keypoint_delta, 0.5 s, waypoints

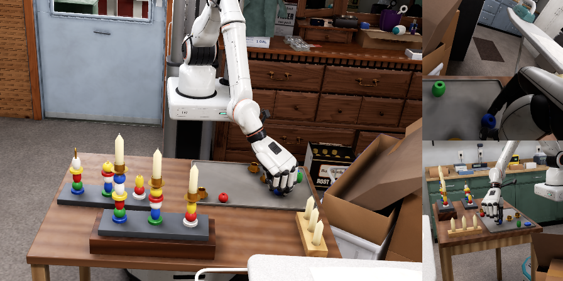R 293 846 1365, 10 99 10, 78 -2 -62, 11, tips 22 42 176, 22 87 178, 9 61 101, -14 57 90, -30 56 81. Camera 874, 4 45 89, 100 -8 0

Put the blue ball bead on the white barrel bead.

R423457487510500493491501506t501512497i502489497m500500492r500501492l500502494
